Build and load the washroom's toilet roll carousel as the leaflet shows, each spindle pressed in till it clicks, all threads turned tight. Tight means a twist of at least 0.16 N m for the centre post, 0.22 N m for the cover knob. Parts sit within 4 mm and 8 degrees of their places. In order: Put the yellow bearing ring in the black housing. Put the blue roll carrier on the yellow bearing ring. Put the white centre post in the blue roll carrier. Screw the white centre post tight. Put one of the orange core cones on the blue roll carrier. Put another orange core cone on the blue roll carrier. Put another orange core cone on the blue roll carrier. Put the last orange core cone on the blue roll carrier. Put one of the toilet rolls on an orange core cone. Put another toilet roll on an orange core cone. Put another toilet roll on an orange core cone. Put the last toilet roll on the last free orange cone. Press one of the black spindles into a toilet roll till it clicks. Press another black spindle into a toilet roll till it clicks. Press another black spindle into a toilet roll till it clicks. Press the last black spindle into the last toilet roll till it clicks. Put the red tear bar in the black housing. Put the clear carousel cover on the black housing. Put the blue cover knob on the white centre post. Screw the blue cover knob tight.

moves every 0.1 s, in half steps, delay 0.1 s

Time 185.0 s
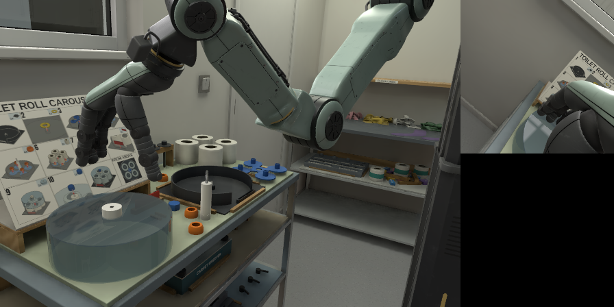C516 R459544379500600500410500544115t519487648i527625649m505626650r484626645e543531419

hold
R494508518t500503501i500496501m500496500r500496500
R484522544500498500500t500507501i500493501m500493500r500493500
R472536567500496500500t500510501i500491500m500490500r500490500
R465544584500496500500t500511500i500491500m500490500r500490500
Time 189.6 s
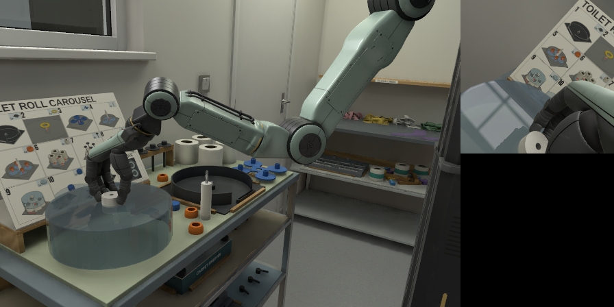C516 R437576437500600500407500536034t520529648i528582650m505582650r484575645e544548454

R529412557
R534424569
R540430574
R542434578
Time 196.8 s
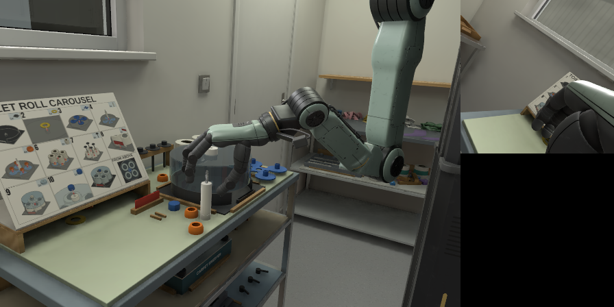C516 R492567421459591499409459495053t520520648i527592650m505592650r484593646e604566474

R503502395497488510500
R503504395497488510500
R503504395496486511500
R503502400496486511500
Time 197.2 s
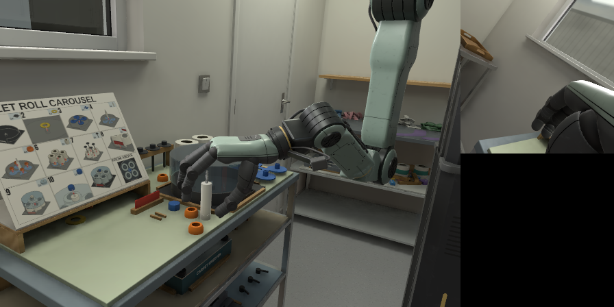C516 R492567394451587493414450486053t520520648i527592650m505592650r484593646e597566467

R503502411497490510500
R502502425498492508500
R502502450498492503500
R500500479497496501500
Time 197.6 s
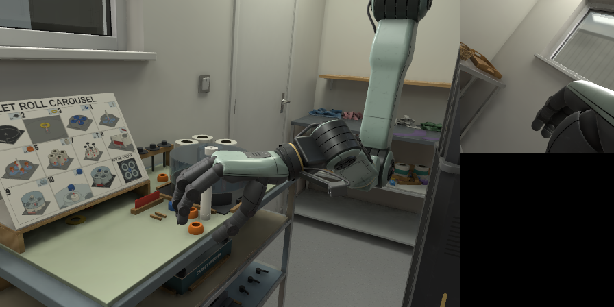C516 R493568375445583488419444481053t520520648i527592650m505592650r484593646e593565460

hold
hold
hold
hold
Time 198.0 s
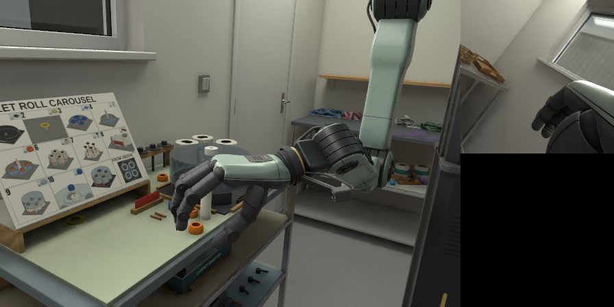C516 R493568374446583486420444481053t520520648i527592650m505592650r484593646e593565460

Ri500501500
Rt518509501i501513500m500505501r500501500
Rt548531493i503539495m499524503r499514501
Rt561557474i505564478m500556497r497541497
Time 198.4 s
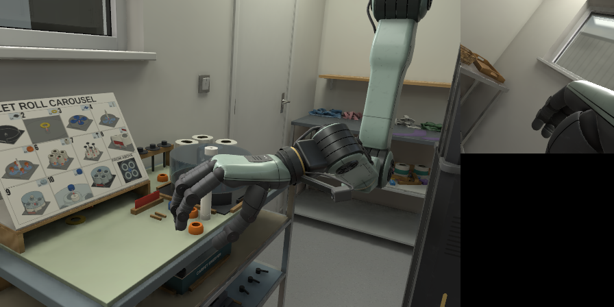C516 R493568374446583486420444481054t531525649i528600650m505595651r484593646e593565460

Rt544574454i506557472m500571482r495562484
Rt502575446i504534478m501556476r495561472
Rt484549465i502513489
Rt484523483i501509491m500512489
